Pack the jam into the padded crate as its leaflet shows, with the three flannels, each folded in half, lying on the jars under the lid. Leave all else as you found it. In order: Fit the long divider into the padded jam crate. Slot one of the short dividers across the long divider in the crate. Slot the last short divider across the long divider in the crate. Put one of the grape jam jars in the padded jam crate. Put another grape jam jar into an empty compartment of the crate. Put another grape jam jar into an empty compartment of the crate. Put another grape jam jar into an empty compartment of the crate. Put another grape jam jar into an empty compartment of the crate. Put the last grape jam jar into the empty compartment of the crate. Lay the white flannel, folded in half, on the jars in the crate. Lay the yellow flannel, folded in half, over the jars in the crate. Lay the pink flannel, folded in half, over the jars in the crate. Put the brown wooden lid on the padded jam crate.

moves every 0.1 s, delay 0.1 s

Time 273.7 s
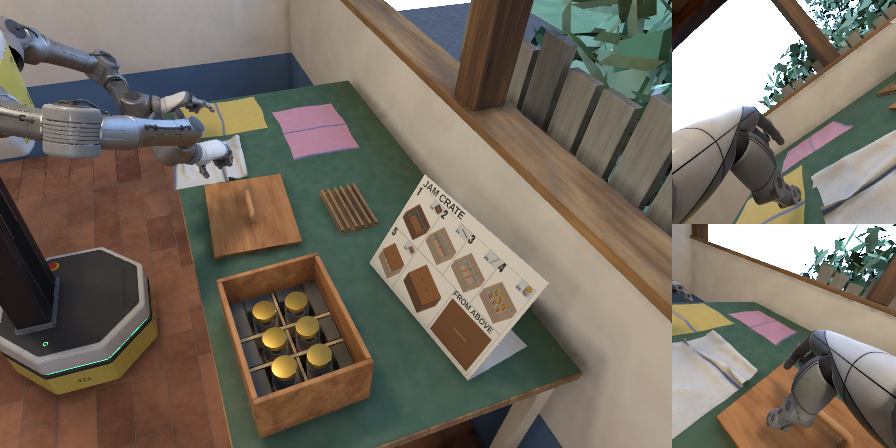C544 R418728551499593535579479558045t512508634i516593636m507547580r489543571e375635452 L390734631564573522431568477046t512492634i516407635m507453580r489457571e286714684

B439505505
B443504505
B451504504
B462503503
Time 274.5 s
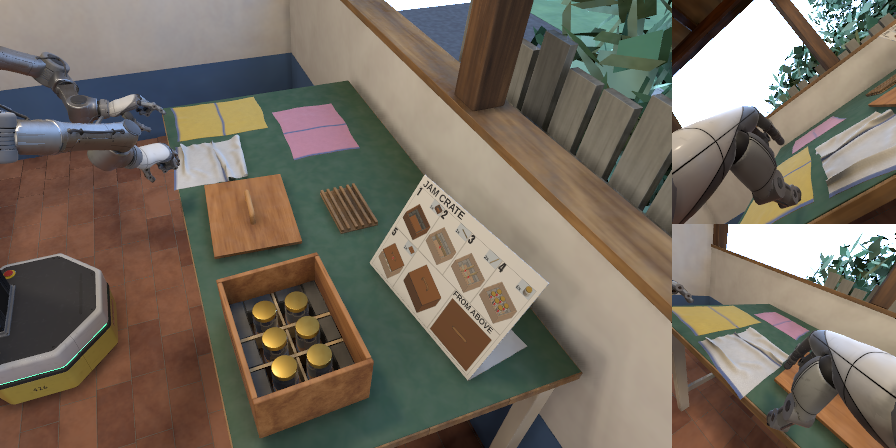C544 R382728545498593535578479559045t512508634i516593636m507547580r489543571e342635447 L353734624564573523431568475046t512492634i516407635m507453580r489457571e249714675

hold
hold
hold
hold
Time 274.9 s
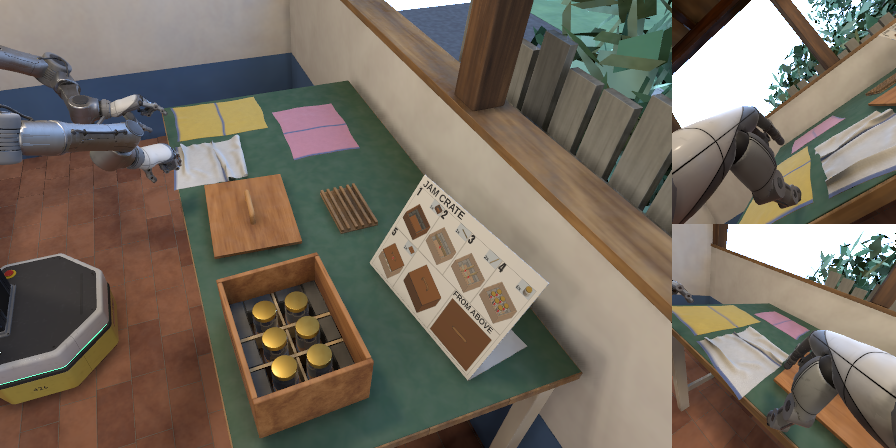C544 R383728546498593535578479559045t512508634i516593636m507547580r489543571e342635446 L353734624564573523431568475046t512492634i516407635m507453580r489457571e249714676

hold
hold
hold
hold
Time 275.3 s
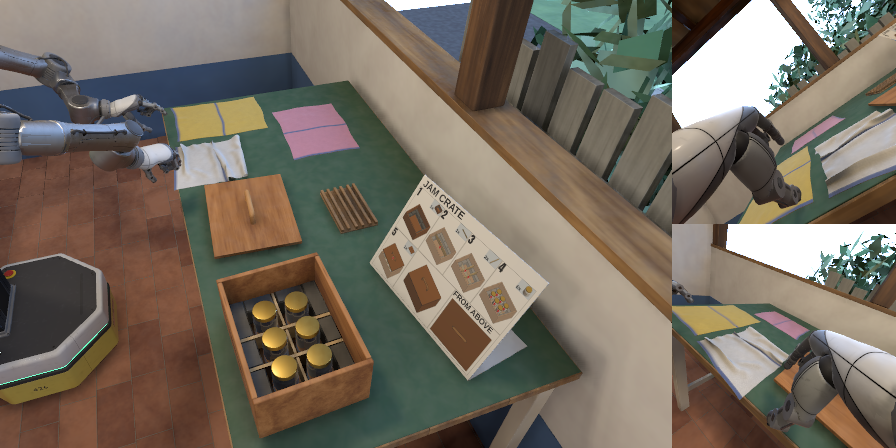C544 R383728546498594535578479559045t512508634i516593636m507547580r489543571e342635447 L354734624564573523431568475046t512492634i516407635m507453580r489457571e249714676

R498499501
R495500504502501503500
R489500509506503508500
R483500514509505513500
